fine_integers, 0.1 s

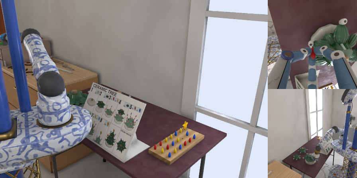R 112 563 860, 34 -1 -94, 94 -5 34, 8, tips 0 -10 146, 11 6 146, -12 7 146. Base. Camera -10 -1055 1514, 37 85 -37, 92 -39 1
11239,56295,86004,20883,19746,3552,844,0,-1021,14579,1077,614,14579,-1236,668,14553,0,0,0

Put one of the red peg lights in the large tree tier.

10953,56169,85370,20883,19742,3546,0,0,-322,14212,89,25,13995,-346,175,14056,-11,6,2
